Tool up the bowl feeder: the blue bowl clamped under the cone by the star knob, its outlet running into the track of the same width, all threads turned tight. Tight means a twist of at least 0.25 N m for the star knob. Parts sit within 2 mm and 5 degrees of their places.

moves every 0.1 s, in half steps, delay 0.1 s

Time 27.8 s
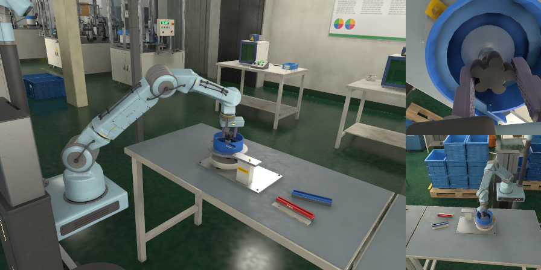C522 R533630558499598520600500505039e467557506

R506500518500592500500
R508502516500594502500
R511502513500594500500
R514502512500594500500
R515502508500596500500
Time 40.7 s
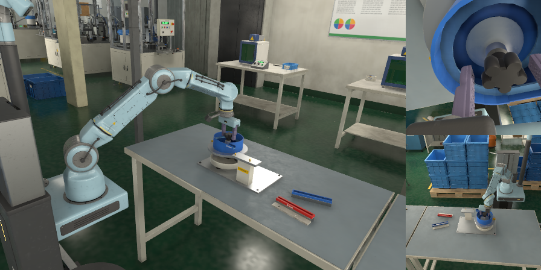C522 R532631563501600500572499430057e463559525

R492500475500392500500
R498498475500396500500
R501500478500398500500
R505502479500406500500
R512500486500426500500
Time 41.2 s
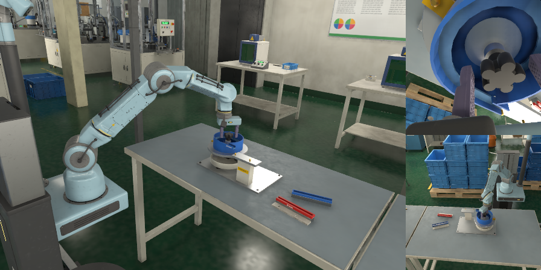C522 R531631556501600499597499524057e464556515

R514500495500452500460
R508500500500476500460
R502500500500494500460
R500500500500500500460
R500500500500500500490
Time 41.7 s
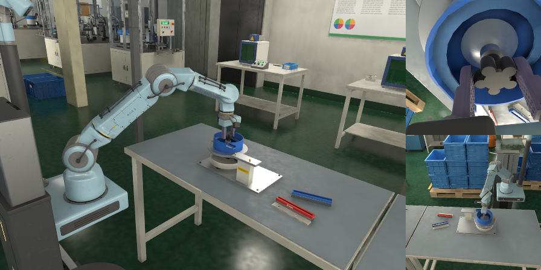C522 R533631555501600499580500560040e467558512

R500500500500500500490
R498500500500506500490
R497500505500530500500
R496500509500558500500
R494500515500582500500
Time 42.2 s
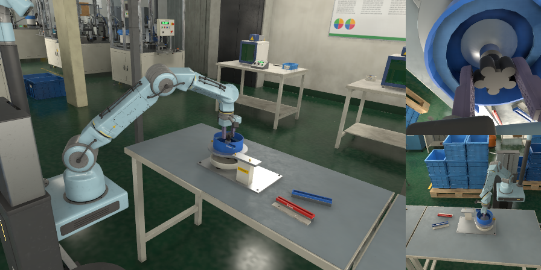C522 R533631555501600499585500552040e466558513

R496500517500598500500
R500500518500606500500
R503502519500606500500
R506502518500608500500
R508502516500608500500
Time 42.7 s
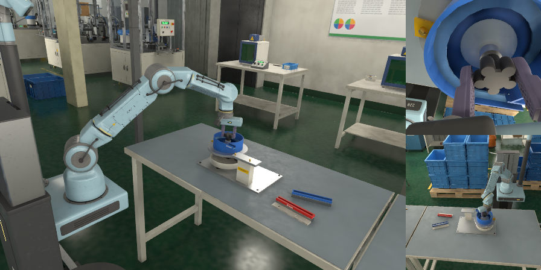C522 R532631560501600499594499466040e464559522

R511502513500608500500e502514525
R514502512500608500500
R515502508500610500500
R516502504500608500500
R516502500500610500500
